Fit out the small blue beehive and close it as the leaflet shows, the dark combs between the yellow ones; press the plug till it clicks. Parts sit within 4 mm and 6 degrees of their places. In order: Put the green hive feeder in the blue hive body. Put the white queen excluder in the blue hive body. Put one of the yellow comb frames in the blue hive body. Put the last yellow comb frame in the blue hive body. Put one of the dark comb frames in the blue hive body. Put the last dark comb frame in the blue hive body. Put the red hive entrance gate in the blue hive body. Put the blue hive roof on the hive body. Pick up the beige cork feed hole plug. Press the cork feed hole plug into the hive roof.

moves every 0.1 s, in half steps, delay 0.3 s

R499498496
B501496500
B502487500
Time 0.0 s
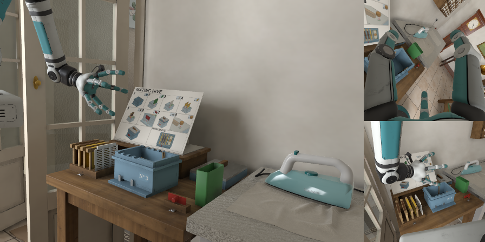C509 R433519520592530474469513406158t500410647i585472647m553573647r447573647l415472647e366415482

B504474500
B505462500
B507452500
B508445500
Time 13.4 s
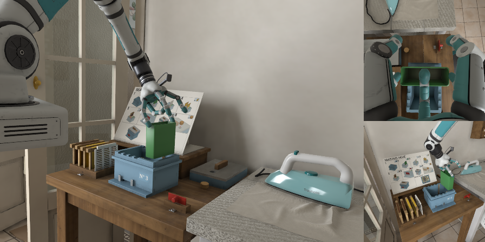C509 R484539510546582466411546493098t500419647i576476647m543556650r512484609l435478650e426427454

hold
hold
hold
R499516496502502502500
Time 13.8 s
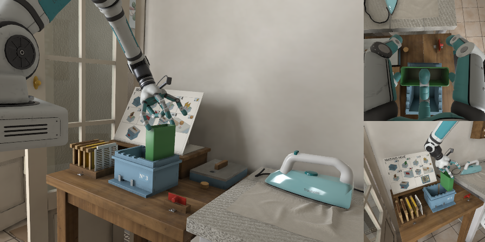C509 R484541510546582466411546493098t500419647i576476647m543556650r512484609l435478650e426428455

R501538496
R501556496502500502500
R499564496
R497566496
R498562498
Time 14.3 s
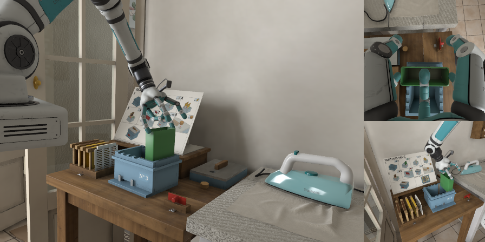C509 R484546510545583466411545494098t500419647i576476647m543556650r512484609l435478650e427430456

R500548498
R499532496
R500520498
R500516498
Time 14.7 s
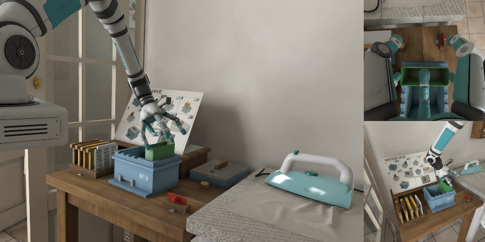C509 R484561510544583467411545494098t500419647i576476647m543556650r512484609l435478650e430437462

R500508498
hold
hold
hold
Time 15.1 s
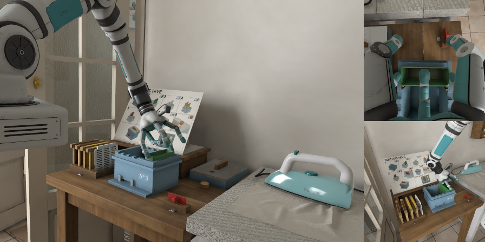C509 R484567510544583467411545494098t500419647i576476647m543556650r512484609l435478650e431441465

Rm505507500l491497500
Rm506508499l489496499
Rm507509499l487495498
R499500496m506508498l488496497
Rm502504498l495499498
Rm499501498l500501498
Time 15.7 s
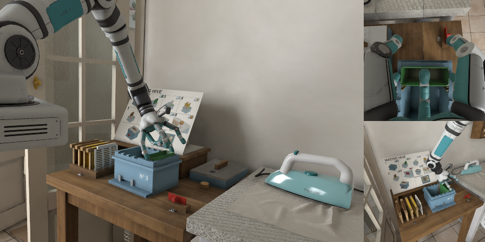C509 R484568510545583467411545494101t500419647i576476647m545560650r512484609l430476651e431441465

Rl501501499
Rl501501499
hold
hold
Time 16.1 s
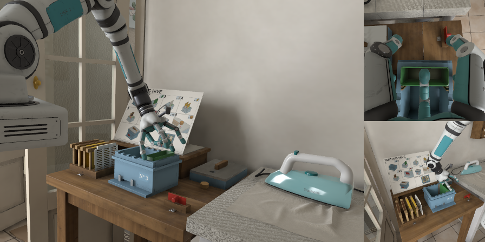C509 R484568510544583467411545494106t500419647i576476647m549566647r512484609l422474648e431441465

R494478501
R487458506502502500500
R476454512508510499500
R464464518514522496500
R453474523521538493500
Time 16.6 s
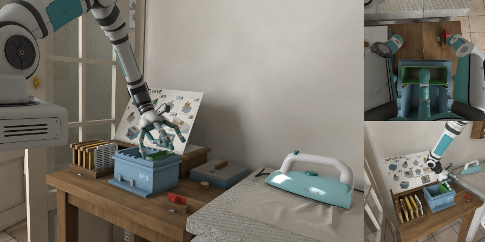C509 R483565511544583467411545494106t500419647i576476647m548566647r512484609l422474647e430440465

R445484527527554492500
R446490529529562491500
R449494524527568492500
R451496524525570492500
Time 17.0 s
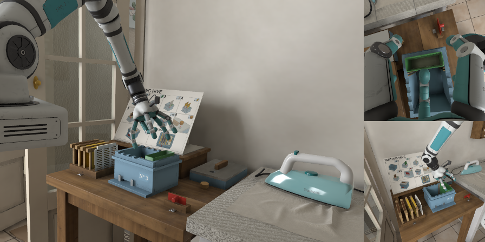C509 R474558516541586469415548520106t500419647i576476647m548566647r512484609l422474647e426436463

R455496521523570492500
R457498521523570492500
R457498521521570493500
R457498521519572495500
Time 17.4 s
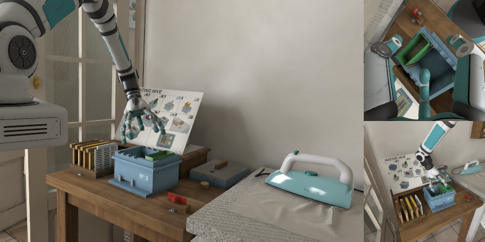C509 R463557522530590468442544569106t500419647i576476647m548566647r512484609l422474647e423437464

R459498521519572495500
R460498518517572495500
R460498518516574498500
R460500518514574500500
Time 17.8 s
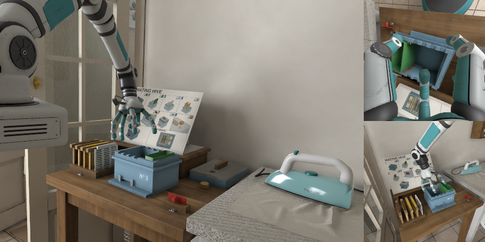C509 R453558527518593469491533594106t500419647i576476647m548566647r512484609l422474647e422439466

R460500518514572502500
R460500516515572504500
R460500516515574504500
R458500519515574504500
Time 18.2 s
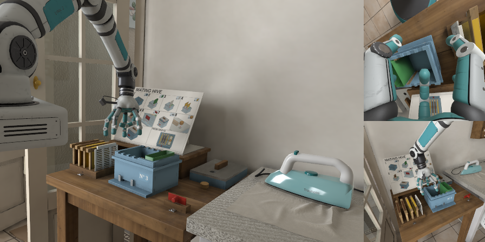C509 R443558532503597474544522587106t500419647i576476647m548566647r512484609l422474647e421439467

R455502521515572504500
R448506520517570503500
R445508523518568501500
R447514524516556500500
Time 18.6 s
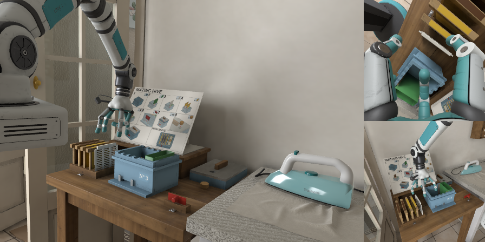C509 R434559538490599487584515551106t500419647i576476647m548566647r512484609l422474647e421437465

R451522522514540500500
R468530513510520500500
R488534502504506499500
R498522498
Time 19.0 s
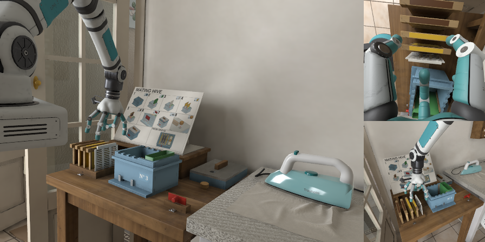C509 R422562544487599505599512509106t500419647i576476647m548566647r512484609l422474647e417434463

R500504498
hold
hold
Rm495494500l506502500
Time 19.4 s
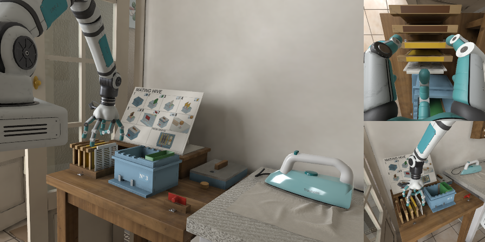C509 R419568545488599508599512503106t500419647i576476647m548566647r512484609l422474647e415436466

Rm494493500l508503500
Rm495493500l508503500
Rm495493500l508503500
Rl506502500
hold
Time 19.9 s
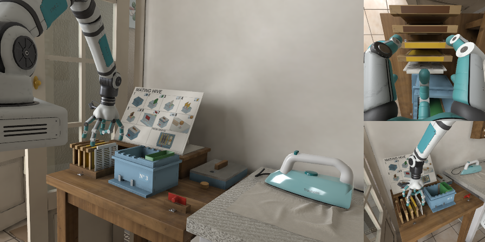C509 R419568545488599508599512504102t500419647i576476647m545561647r512484609l427476647e415436466

hold
hold
hold
R500506500t500498500
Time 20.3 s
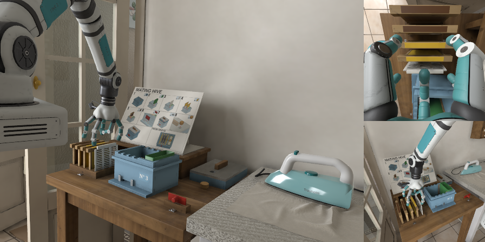C509 R419568545488599508599512504096t500419647i576476647m540555647r512484609l435479647e415436466

R502514500
R502516500
R500512498
R499506496
R499500496
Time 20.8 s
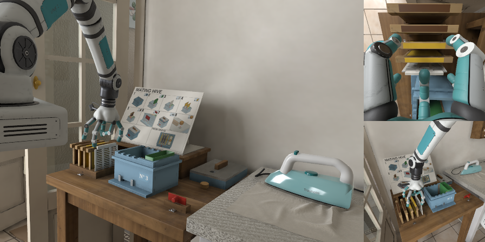C509 R419570546488599508599512504098t500417647i576476647m540555647r512484609l435479647e415438466

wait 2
Rm493490500l512504500
hold
Rm493490500l512504500
Rm493490499l512504499
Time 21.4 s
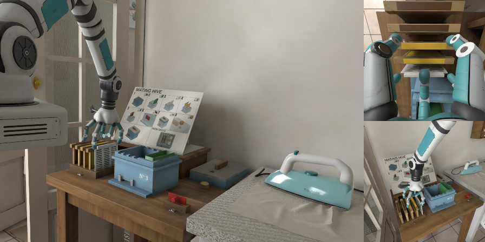C509 R419572546488599508599512504098t500417647i576476647m540555647r512484609l435479647e415439467

Rm492490499l512505499
Rm492491499l511505499
Rm491492499
hold
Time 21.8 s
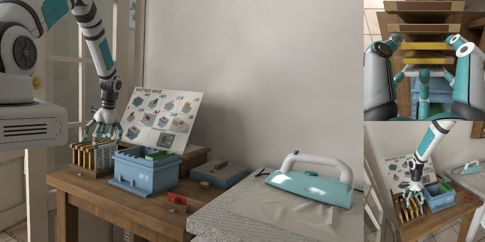C509 R419572546488599508599512504092t500417647i576476647m535547647r512484609l445481647e415439467

hold
R500490498
R500482498
R499472496
R499464496
R500462498
R500466498
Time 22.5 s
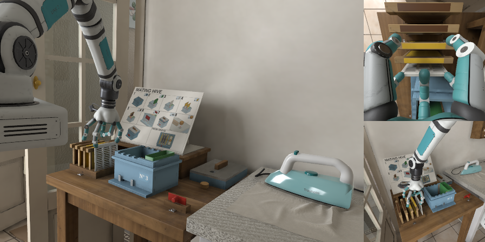C509 R419570546488599508599512504091t500417647i576476647m535546647r512484609l445481647e415438467

R500480498
hold
hold
hold
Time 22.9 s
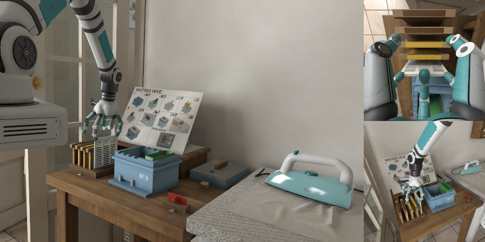C509 R419563546488599508599512504091t500417647i576476647m535546647r512484609l445481647e415434464

R501478496
R505456493
R514436488500496500500
R524422484
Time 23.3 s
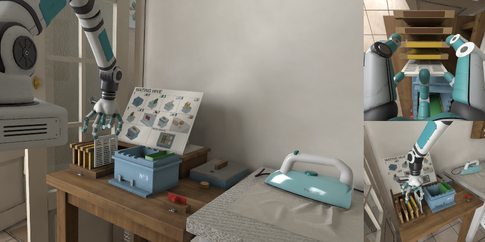C509 R419562546488599508599512504091t500417647i576476647m535546647r512484609l445481647e415434463

R541422477500496502500
R556430469
R571444461
R580458457500500502500
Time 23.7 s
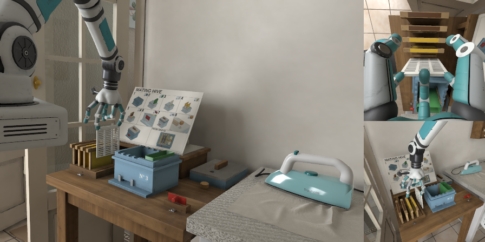C509 R422549544488599508599512506091t500417647i576476647m535546647r512484609l445481647e415427457

R586472454500502502500
R588482452
R590488452502504500500
R589492450502506502500
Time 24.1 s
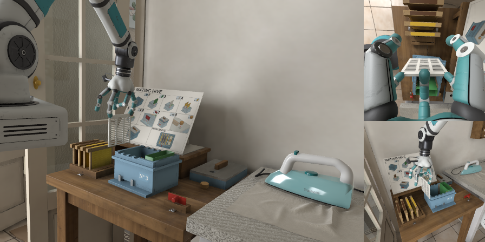C509 R437537537486599509599513507091t500417647i576476647m535546647r512484609l445481647e420421448

R584496455500508502500
R577504460500508500500
R560512469500508498500
R541518476500506500500
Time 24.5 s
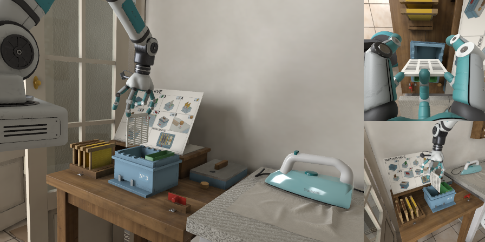C509 R457534526485598511599515504091t500417647i576476647m535546647r512484609l445481647e427419442

R522518484
R509516493
R501512496500500498500
R498510498
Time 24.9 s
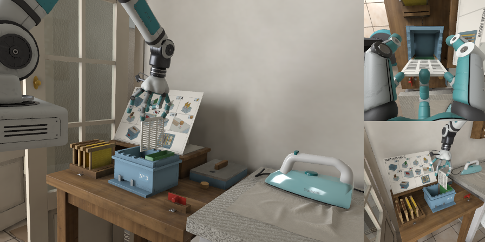C509 R471537520485598511599515498091t500417647i576476647m535546647r512484609l445481647e433420441

R496506499
hold
hold
hold
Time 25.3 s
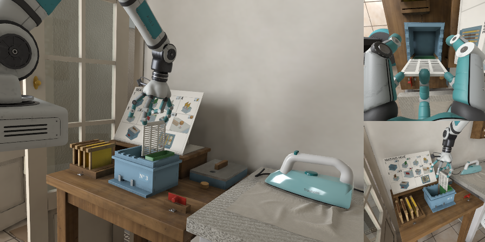C509 R472540519486598511599515498091t500417647i576476647m535546647r512484609l445481647e434421442

hold
hold
hold
hold
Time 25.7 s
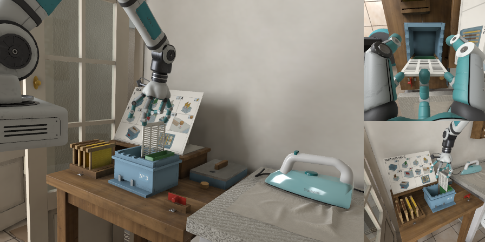C509 R472541519486598511599515498091t500417647i576476647m535546647r512484609l445481647e434421442

hold
hold
hold
hold
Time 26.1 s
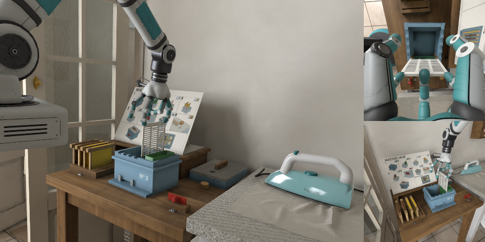C509 R472541519486598511599515498091t500417647i576476647m535546647r512484609l445481647e434421442

R501498496502500500500
R503498495
hold
hold
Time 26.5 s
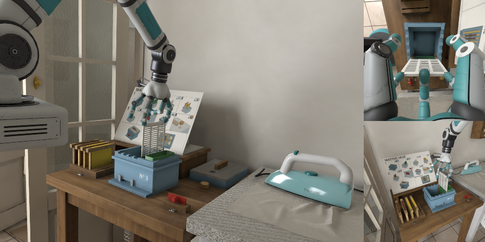C509 R472541519486598511599515498091t500417647i576476647m535546647r512484609l445481647e434421442

hold
hold
hold
hold
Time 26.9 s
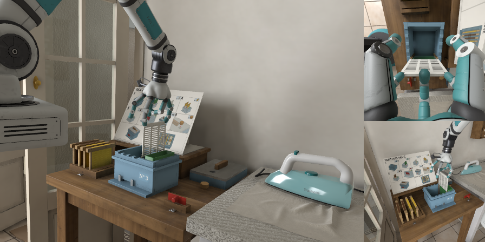C509 R472541519486598512599515498091t500417647i576476647m535546647r512484609l445481647e434421442

hold
hold
hold
hold
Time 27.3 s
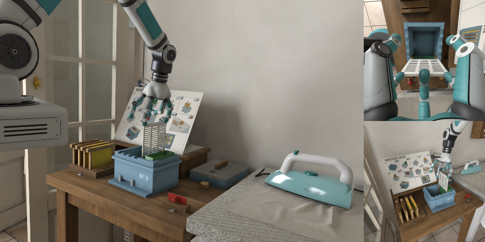C509 R472541519486598512599515498091t500417647i576476647m535546647r512484609l445481647e434421442

hold
hold
R501498496
hold
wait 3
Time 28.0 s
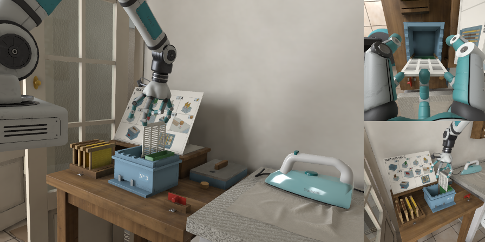C509 R472541519486598512599515498091t500417647i576476647m535546647r512484609l445481647e434421442

hold
hold
hold
hold
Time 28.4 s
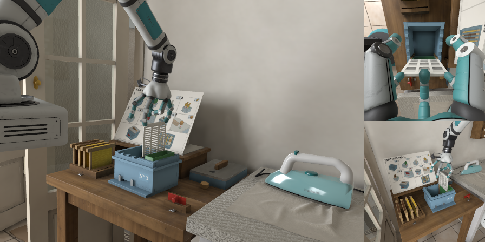C509 R472541519486598512599515498091t500417647i576476647m535546647r512484609l445481647e434421442

hold
hold
hold
hold
hold
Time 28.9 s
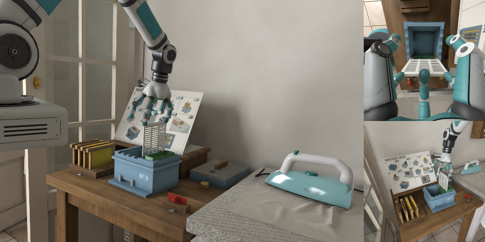C509 R472541519486598512599515498091t500417647i576476647m535546647r512484609l445481647e434421442

hold
R499506496
R499512496
R499510496
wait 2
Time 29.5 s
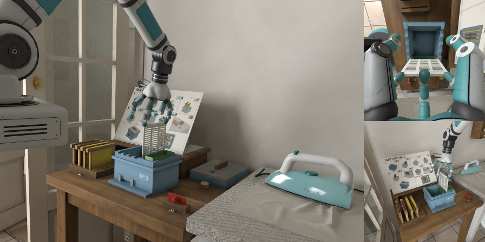C509 R472542519486598512599515498091t500417647i576476647m535546647r512484609l445481647e435421442

R500496498
R500500498
R498516498500500498500
R496534499
R496548499500500498500
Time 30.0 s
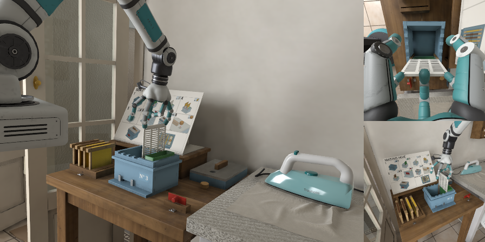C509 R472543519486598512599515498091t500417647i576476647m535546647r512484609l445481647e435422442

R498558498
R500566498
R500568498
R500556498
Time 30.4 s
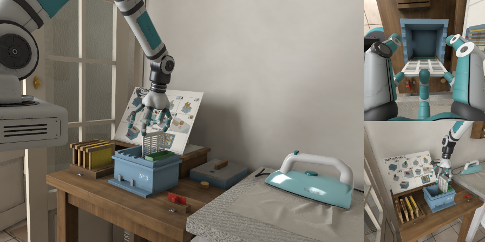C509 R472552519487599511599513498091t500417647i576476647m535546647r512484609l445481647e436424445

R499540496
R499528496
R499520496
R500510498
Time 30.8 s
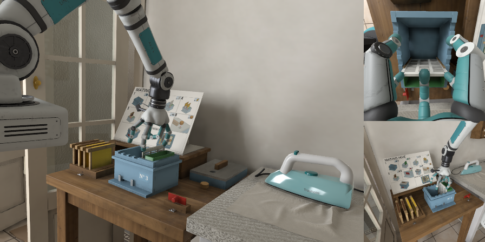C509 R472566519487599511599513498091t500417647i576476647m535546647r512484609l445481647e440431451

hold
hold
Rm506508500l490497500
hold
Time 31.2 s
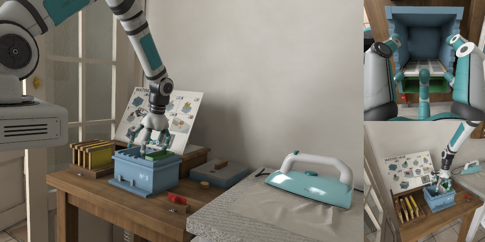C509 R472570519487599511599513498091t500417647i576476647m535546647r512484609l445480647e441434453

Rm508510499l488496499
Rm507510499l488496499
Rm504507500l492498500
Rm502505500l494499500
Rm502504500l495500500
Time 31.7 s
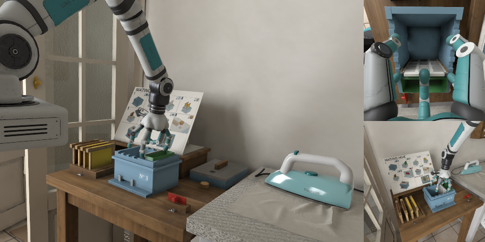C509 R472570519487599511599513498098t500417647i576476647m542555647r512484609l435477647e441434453

Rm502504500l495499500
Rm502504500l495499500
Rm502504500l495499500
Rm502504500l495499500
Rm503504500l495499499
R499496496t500502500m504506499l492498498
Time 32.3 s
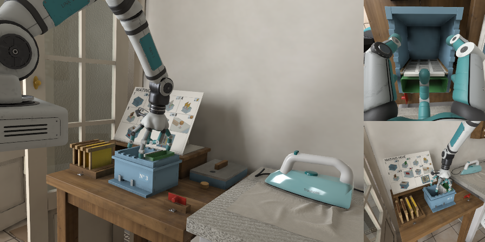C509 R472570519487599511599513498105t500417647i576476647m547564647r512484609l423475647e441434453

R501480496m505506499l492497498
R501462496t500502500m505506498l493498498
R494458499502498500500m504505498l495498499
R481462505502498502500
R456472519505498507500
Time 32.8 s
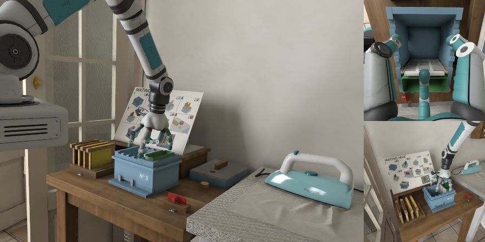C509 R472568519487599511599513498110t500419647i576476647m552571646r512484609l414472645e441433453

R436480530508496511500
R423490536510494515500
R415494541513494516500
R413498542513496516500
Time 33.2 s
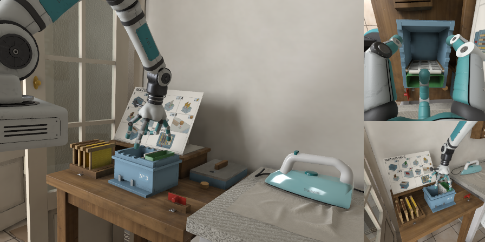C509 R467561522485598514599515500113t500420647i576476647m555576644r512484609l409470644e437429450

R413500542515496516500
R413504542515496518500
R413504542513498518500
R413506542513500518500
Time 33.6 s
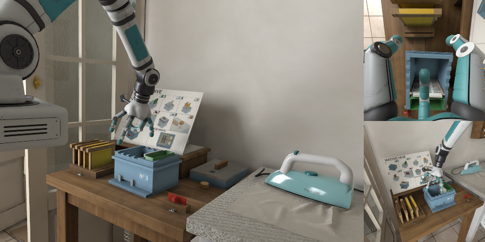C509 R448559531474594521596526505114t500420647i576476647m555576644r512484609l409470644e432429453

R415510541511500519500
R425518536509500517500
R438524530506500513500
R459530521503500508500
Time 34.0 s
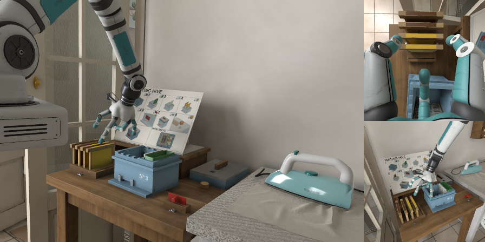C509 R428560542461588529592537510114t500420647i576476647m556576644r512484609l409470644e428431458

R477534512
R487534506
R490532503
R494520501
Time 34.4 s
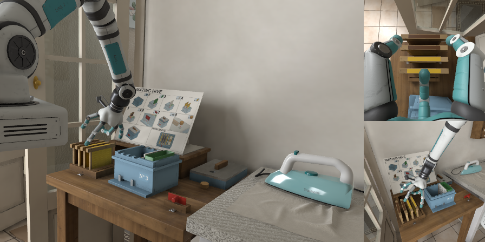C509 R414566549453582532588545512114t500420647i576476647m555576644r512484609l409470644e425437464

hold
hold
R501496496
hold
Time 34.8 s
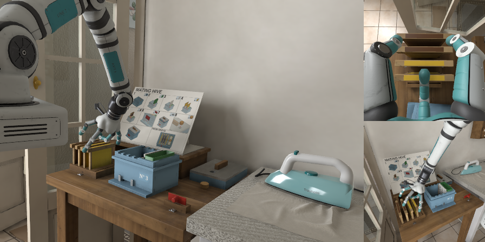C509 R412573551453582532588546512114t500420647i576476647m555576644r512484609l409470644e424442468

hold
hold
Rm495493502l505502501
Rm492490504l509503503
